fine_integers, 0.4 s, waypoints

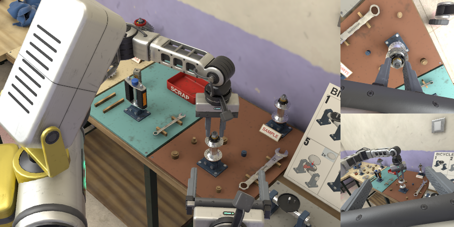R 373 -93 391, 25 97 -8, 97 -24 3, 110. L 450 281 140, 0 1 -100, -98 19 0, 26. Base. Camera 188 -624 1035, 11 74 -66, 99 -16 -1
37257,-9253,39113,-14467,-11605,-13635,11000,45044,28085,14018,-19937,24234,59,2585,0,0,0

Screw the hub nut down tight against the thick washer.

37256,-9258,39116,-14466,-11606,-13637,11000,45058,28093,14017,-21980,22402,64,785,-6,0,0
